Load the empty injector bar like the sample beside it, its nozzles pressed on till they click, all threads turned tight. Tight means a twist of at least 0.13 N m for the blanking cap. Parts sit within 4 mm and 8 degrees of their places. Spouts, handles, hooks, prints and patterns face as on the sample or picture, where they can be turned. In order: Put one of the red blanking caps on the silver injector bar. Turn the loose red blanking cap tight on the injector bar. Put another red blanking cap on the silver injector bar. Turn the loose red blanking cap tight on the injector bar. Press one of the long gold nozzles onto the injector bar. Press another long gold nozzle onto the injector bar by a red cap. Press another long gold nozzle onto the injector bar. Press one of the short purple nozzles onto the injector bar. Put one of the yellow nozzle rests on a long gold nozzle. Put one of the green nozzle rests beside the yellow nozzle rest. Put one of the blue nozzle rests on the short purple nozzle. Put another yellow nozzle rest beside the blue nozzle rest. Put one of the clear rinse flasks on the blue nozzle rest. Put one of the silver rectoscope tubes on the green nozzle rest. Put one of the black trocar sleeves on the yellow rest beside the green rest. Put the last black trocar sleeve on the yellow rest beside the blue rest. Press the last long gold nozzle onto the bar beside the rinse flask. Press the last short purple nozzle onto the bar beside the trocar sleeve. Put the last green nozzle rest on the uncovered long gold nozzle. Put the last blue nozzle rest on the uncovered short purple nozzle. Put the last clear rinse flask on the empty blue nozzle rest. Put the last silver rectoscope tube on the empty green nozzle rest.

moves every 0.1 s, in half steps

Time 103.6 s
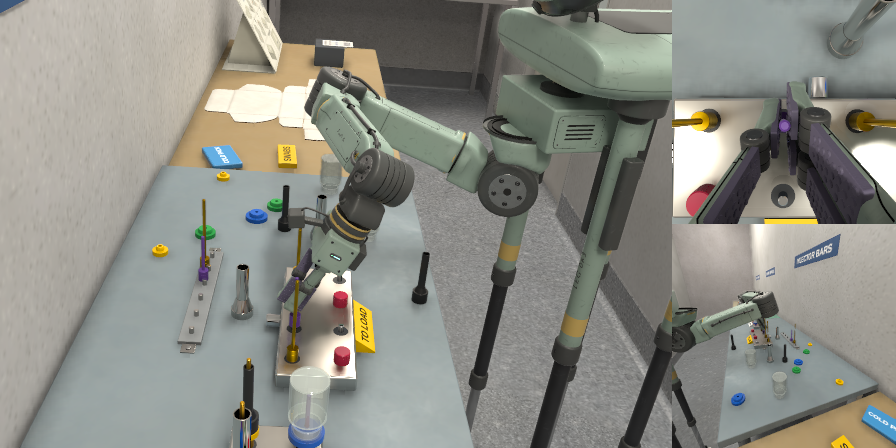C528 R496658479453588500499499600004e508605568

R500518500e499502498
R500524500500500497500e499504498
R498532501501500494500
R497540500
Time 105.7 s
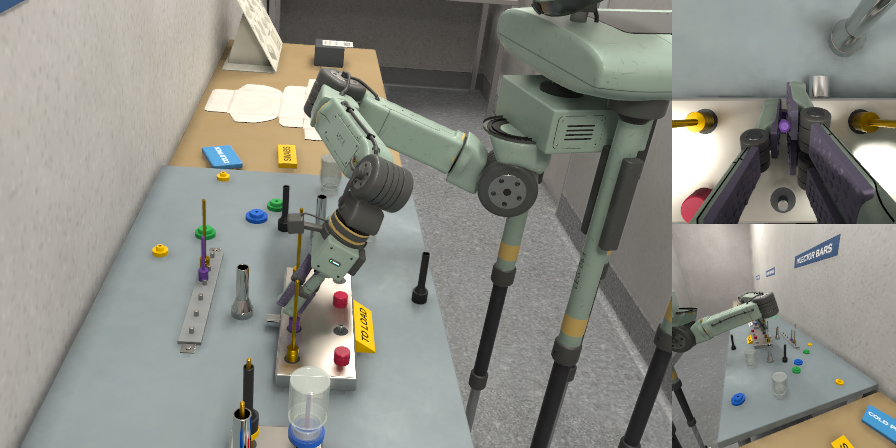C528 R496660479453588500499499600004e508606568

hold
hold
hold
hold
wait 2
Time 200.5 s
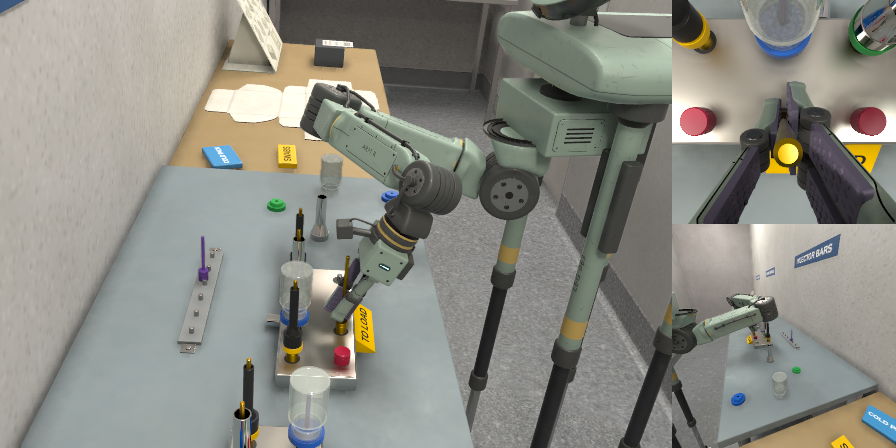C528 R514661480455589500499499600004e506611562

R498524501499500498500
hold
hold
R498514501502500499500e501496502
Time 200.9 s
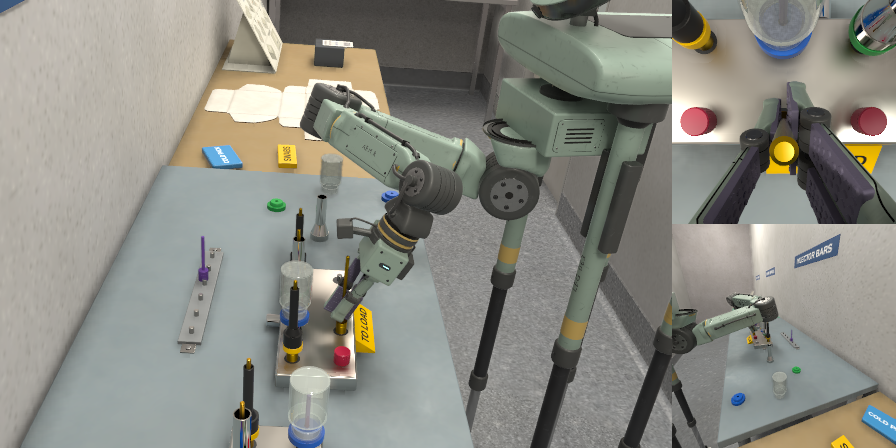C528 R514661480454589500499500600004e506611563

R500506500501500502500
R500500500
R500496500
hold
hold
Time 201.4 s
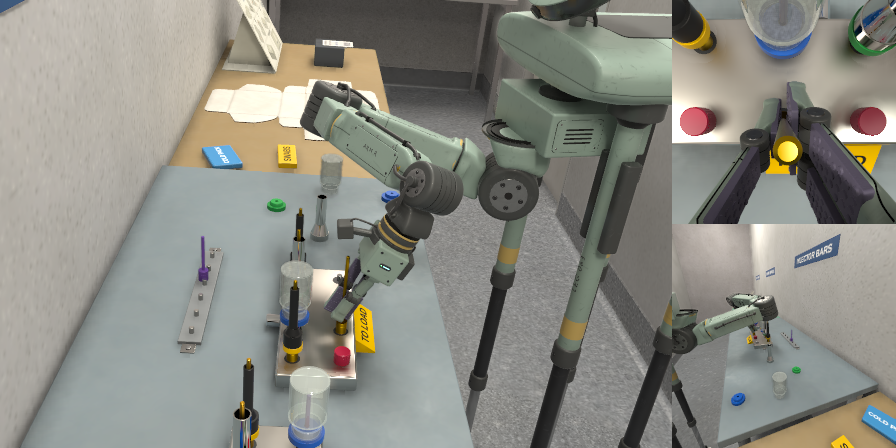C528 R514661480454589500499499600004e506610562

R500498500500500503516
hold
hold
hold
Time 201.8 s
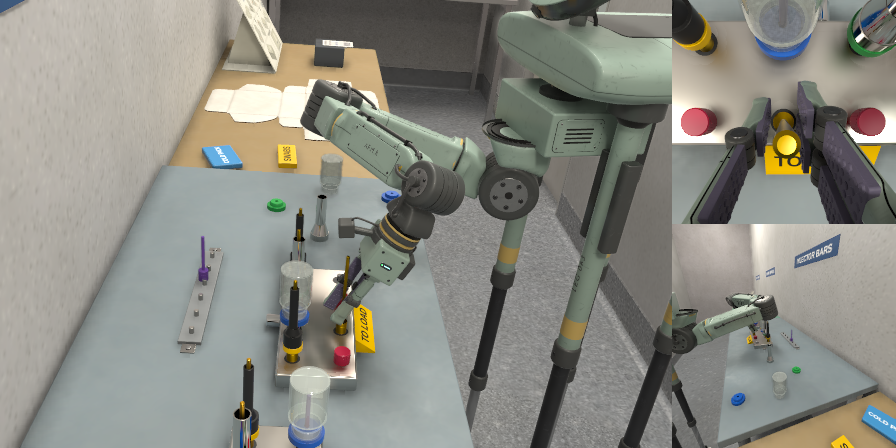C528 R514661480453588500499500600020e506609562

hold
hold
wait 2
R500476500
R500448500
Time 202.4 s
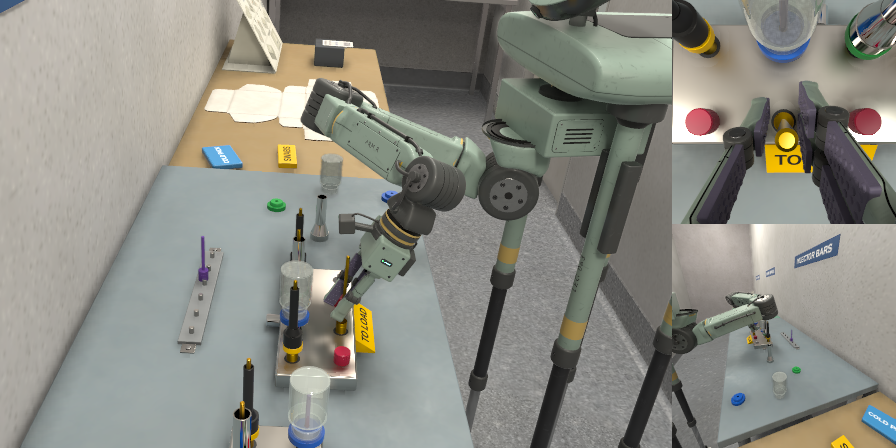C528 R514658480453588500499500600022e507609562

R500420500500504500500
R497402502500510500500e518452494
R485396504500514500500e522448496
R470402507502516499500e520456500
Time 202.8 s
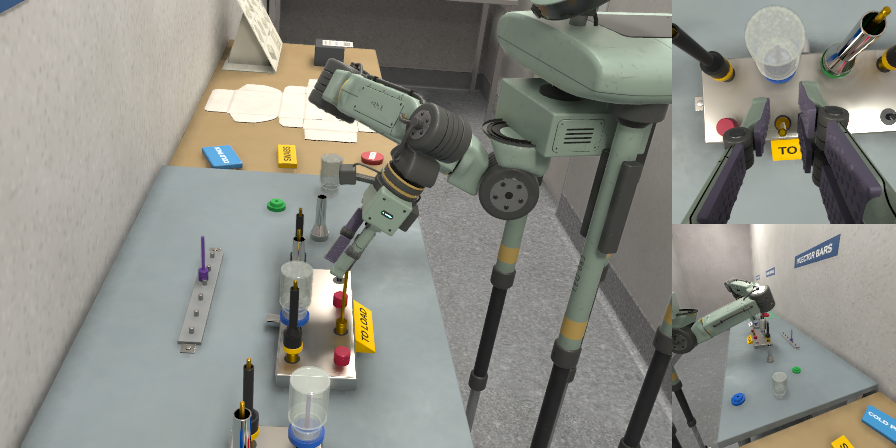C528 R512637480453588503507500600022e510600562

R442422513500518500500e514472509
R416444518500518500500e509484516
R398470524500520500500e503498520
R393490528501522502500e499506518
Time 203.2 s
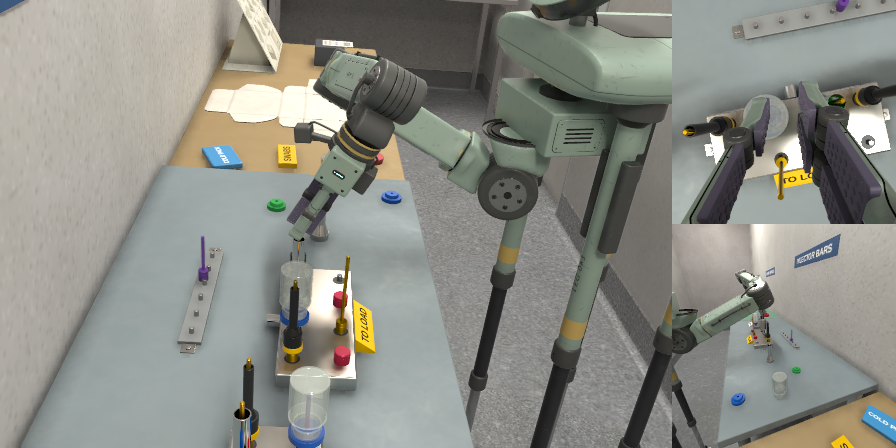C528 R495626485455589510521500598022e512596565

R393502538500522503500e498508521
R395502546500522503500e499510526
R403502558500522503500e501508532
R409502568500522503500e502508536
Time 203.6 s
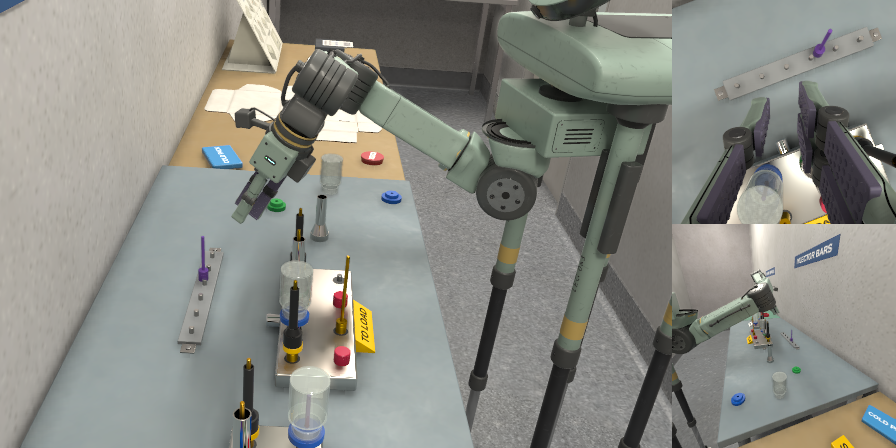C528 R473626495457589517537500593022e512598570

R419504578500520503500e504508542
R425508584500518500500e505512546
R431526582500518500500e502520546
R441548572501516502500e500528543
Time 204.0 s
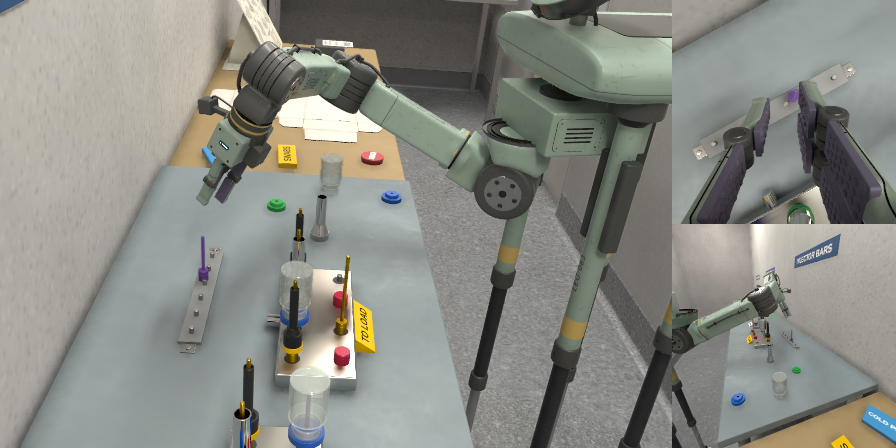C528 R459629511460589522548500588022e513600579

R460562550501512502500e497532532
R479568528501510502500e494534522
R491560512e494528512
R496542505500504500500e496520508
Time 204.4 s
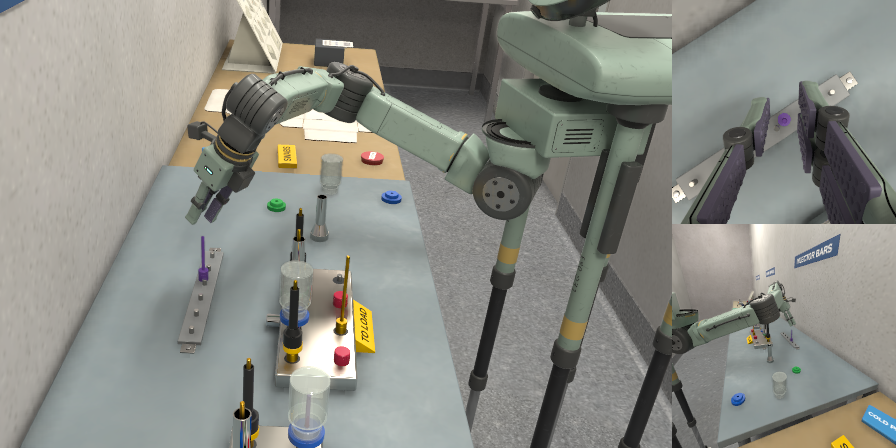C528 R453643518461588526554500584022e512607584

R500522500
hold
hold
hold
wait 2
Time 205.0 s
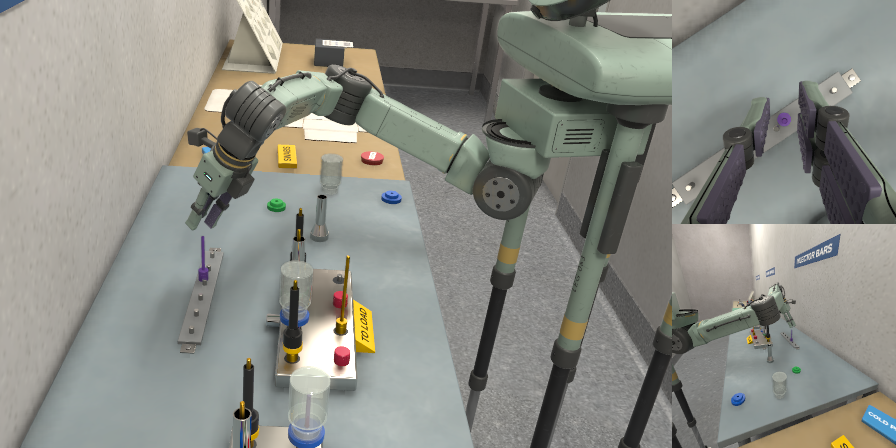C528 R453645518461588526555500584022e511609584

R500518500
R501540502
R500558503
R500564500
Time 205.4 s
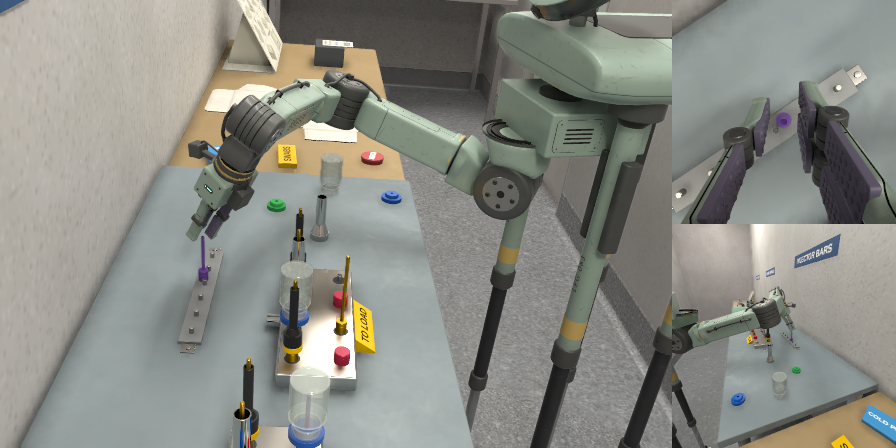C528 R453652518461588526555500584022e510613586

R499558498e496522508
R500550500
R501538502
R500528500
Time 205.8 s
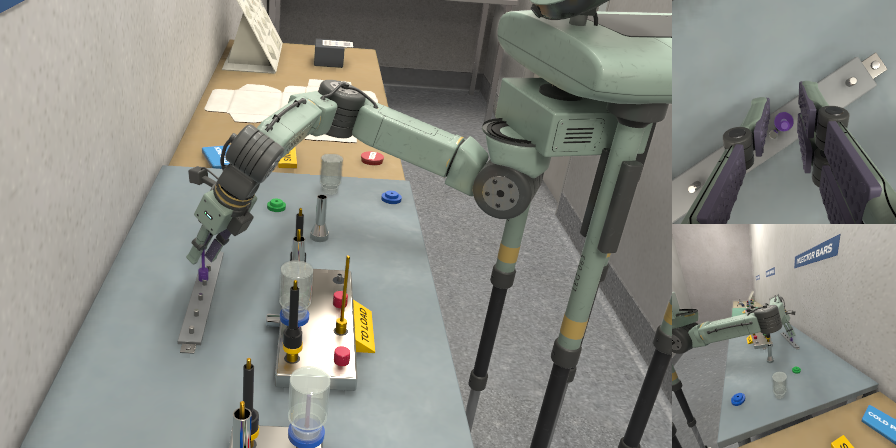C528 R453662518461588526555500584022e509617587

R500514500
hold
hold
hold
R500500500500500503478
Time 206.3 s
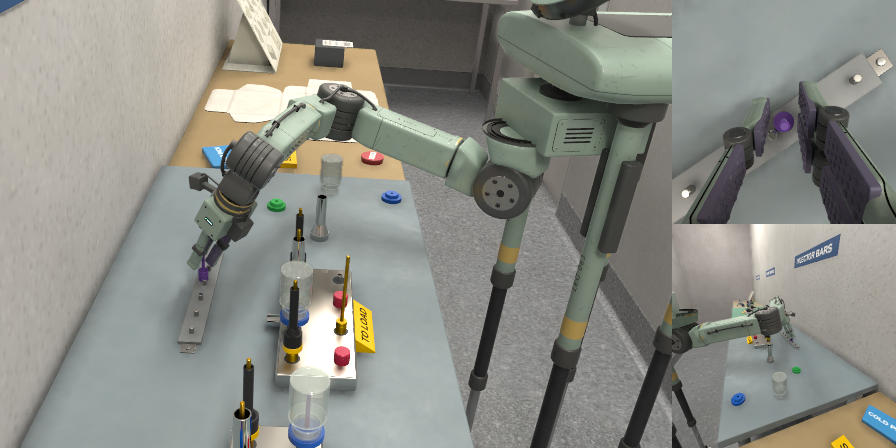C528 R453665518461588526555500584022e509618587

hold
R500500500500500500500
hold
hold
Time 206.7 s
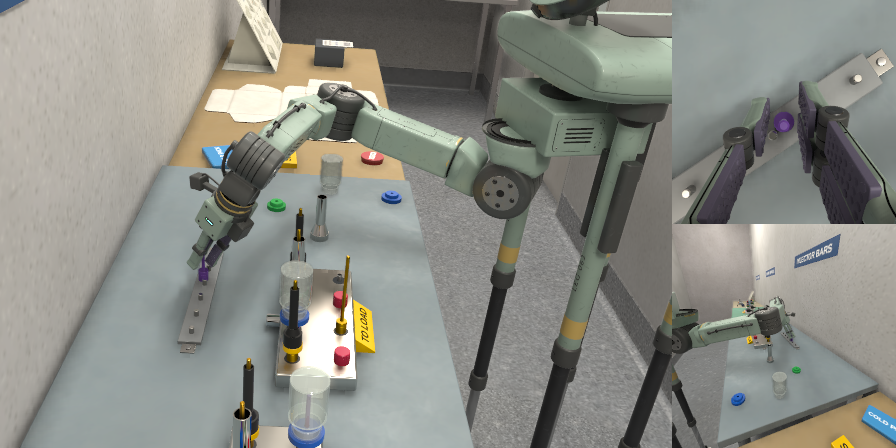C528 R453665518460588526555500584022e509618587

hold
hold
hold
hold
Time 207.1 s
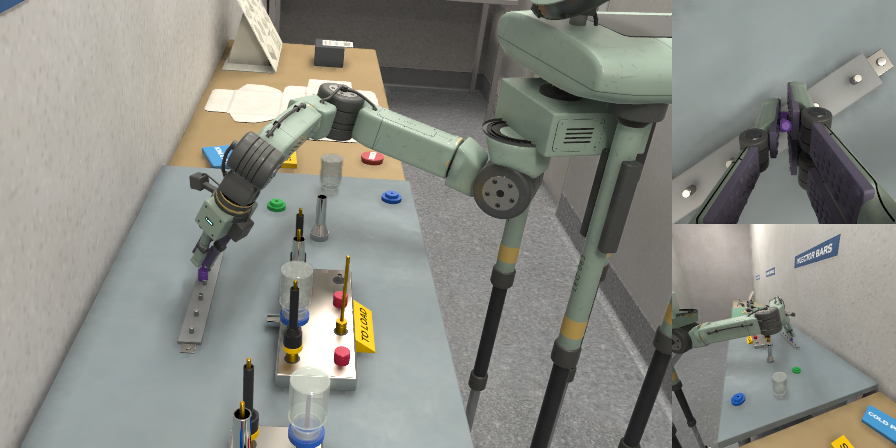C528 R453665518460588526555500584005e509618587

hold
hold
hold
hold
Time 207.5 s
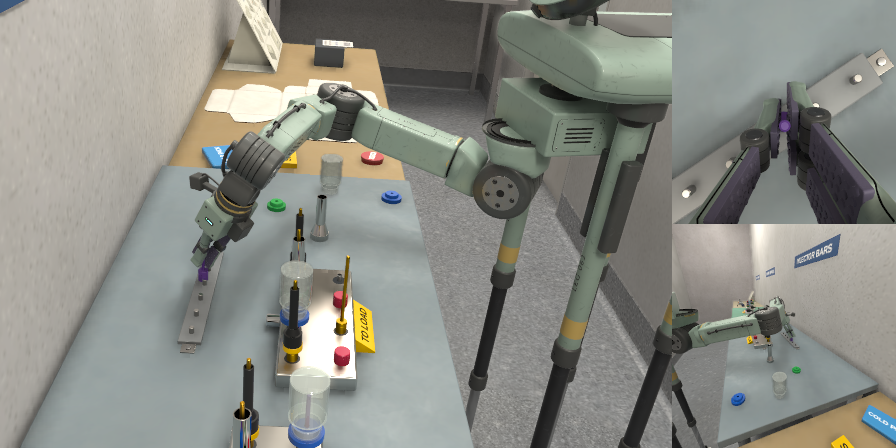C528 R453665518460588526555500584004e509618587

hold
R500476500
R504454505500498500500e508470501
R525450524e526444525
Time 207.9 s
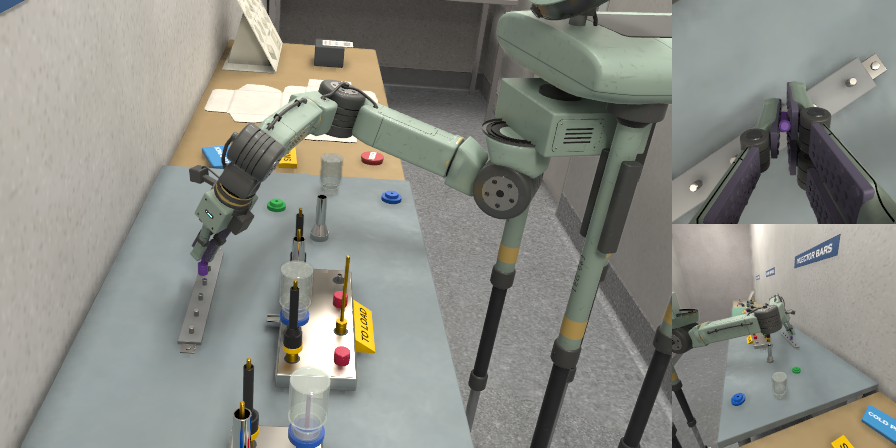C528 R454660518460588525554500584004e510615587

R552464546500498500500e538452554
R570478563500496500500e546470575
R576492568499494498500e548490581
R583500568500494497500e551500582
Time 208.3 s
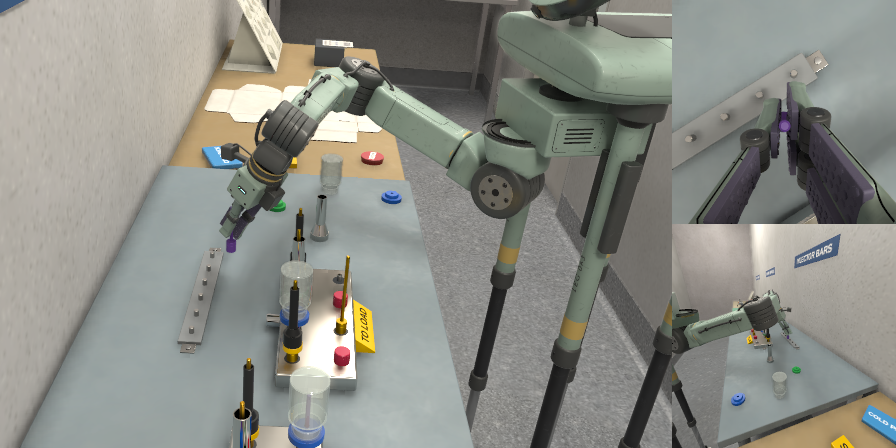C528 R467655530459588524552501586004e519608601

R588502561500494497500e551502572
R593502538502494499500e542500553
R600500510502494499500e527496530
R596502478500496497500e503488498
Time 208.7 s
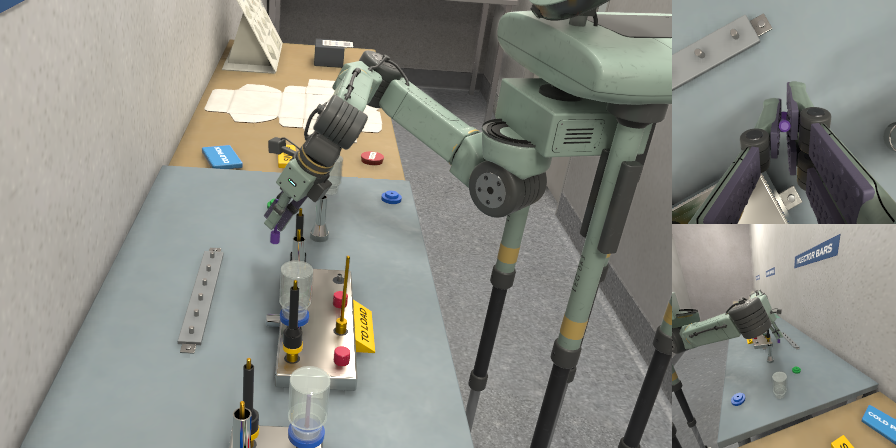C528 R484655538458588522548501588004e529608613

R592502453500494497500
R585500436
R575500434499496498500
R564500439499496498500
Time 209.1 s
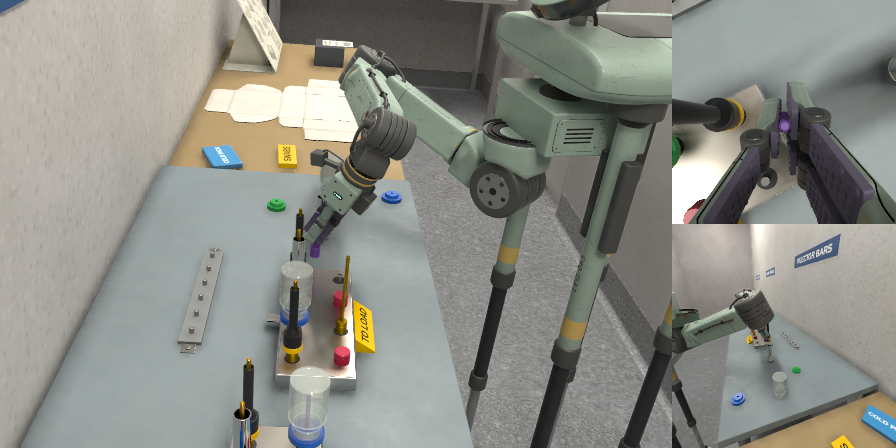C528 R504655527457588521544501590004e523603604

R553502448499496498500e476476441
R542504459
R528504474500498500500
R513502488
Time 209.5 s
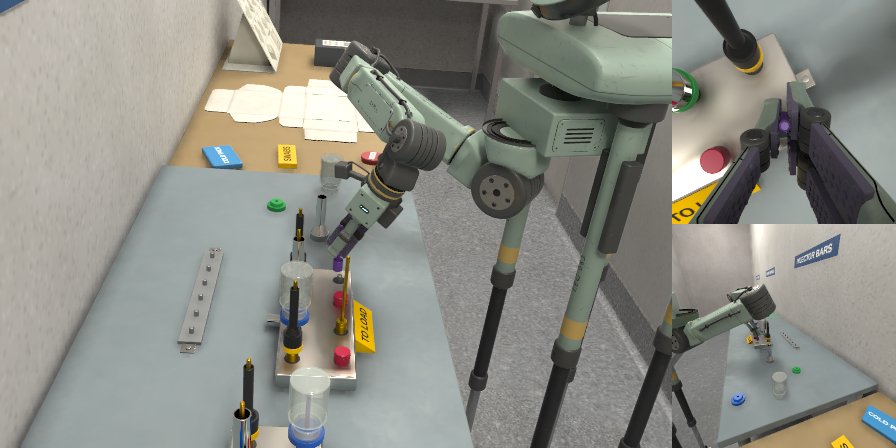C528 R513655518457588520543500590004e519599594

hold
hold
R500504497500500497500
R500506497502500496500
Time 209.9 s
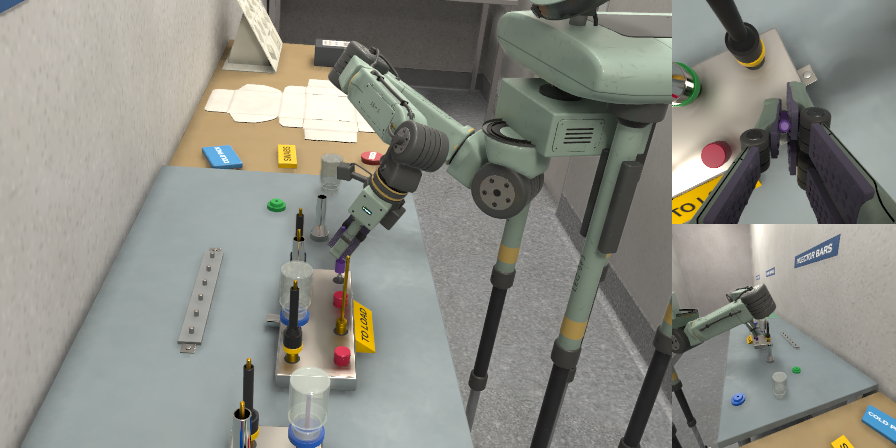C528 R514656517457588520542500591004e519599593

R500506497
R500506500
R500508500
R500510500
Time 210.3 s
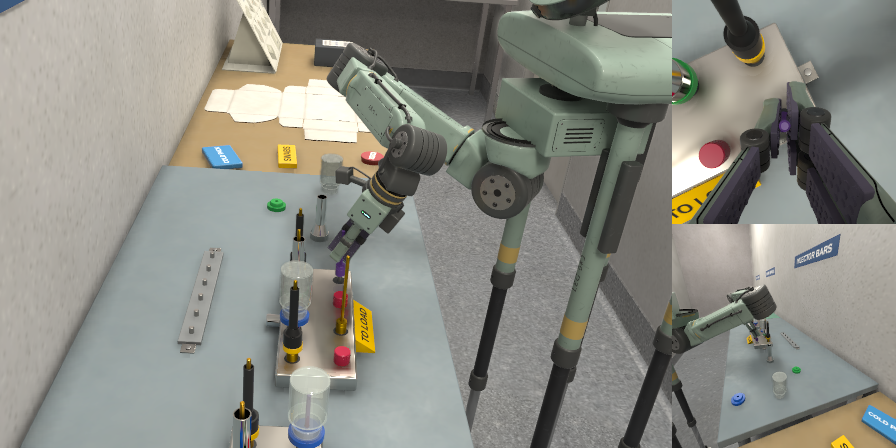C528 R514657517458589521542499591004e518600592

R500510500
R500512500
hold
hold
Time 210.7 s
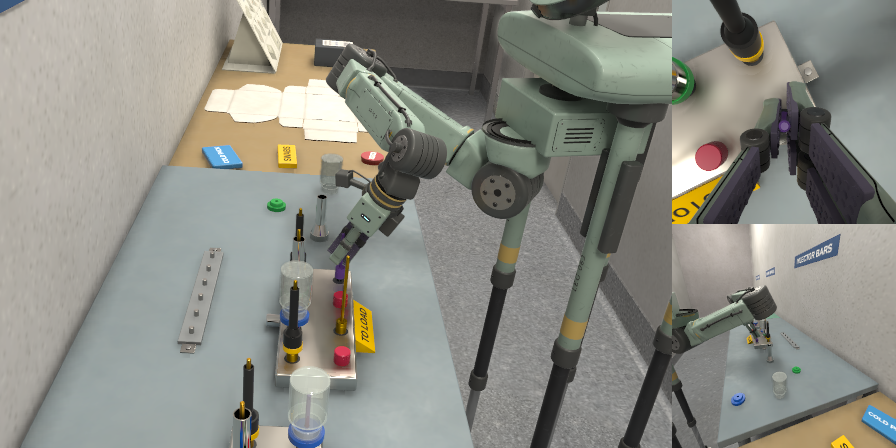C528 R514658517458588521542499591004e518600592

hold
R500508500
R500512500
R500518500
R500522500498500497500
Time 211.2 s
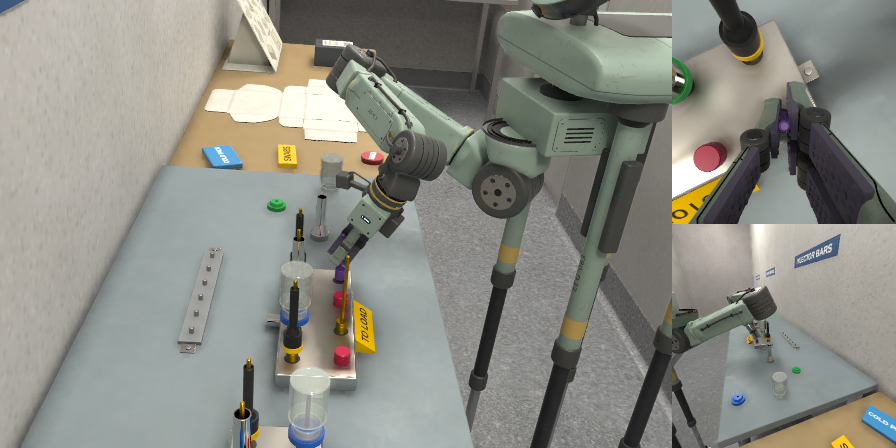C528 R514659517458588521543499591004e517601592

R499532498496500495500
R497540500498500494500
R499536498
hold
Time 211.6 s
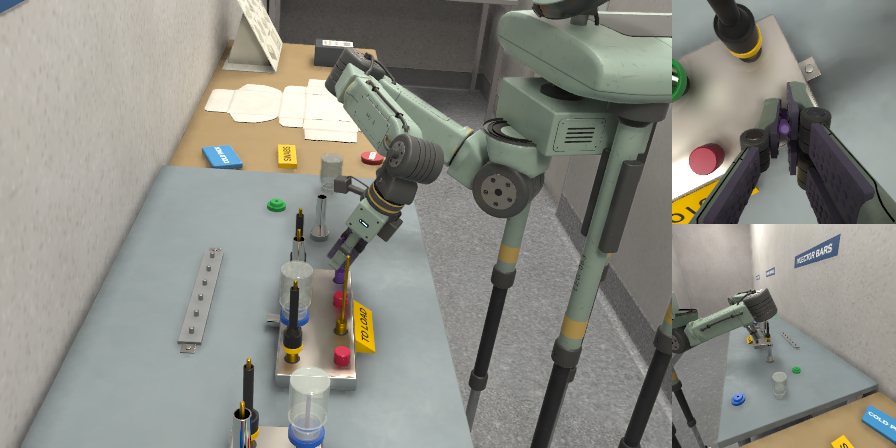C528 R514661517459589520543499590004e517602592

hold
R500526500498498497500
hold
hold
R500516500499500498500
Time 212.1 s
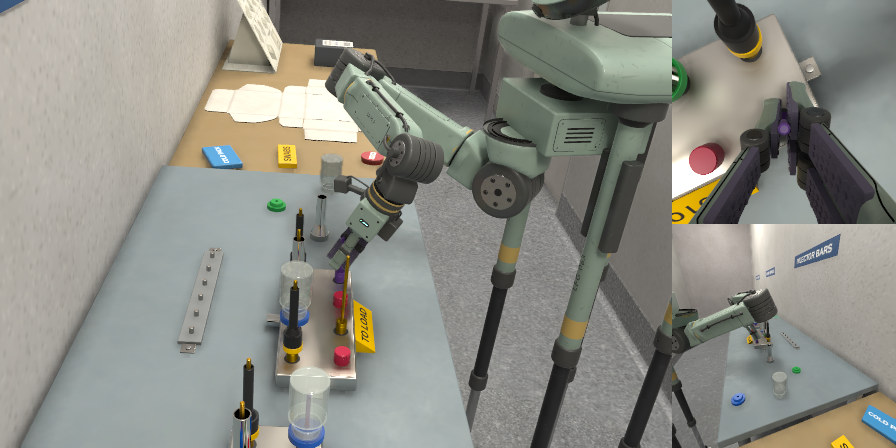C528 R514661517459589520542500591003e517603593

R502508499501500502500
R502502499e504490495
R502498499
hold
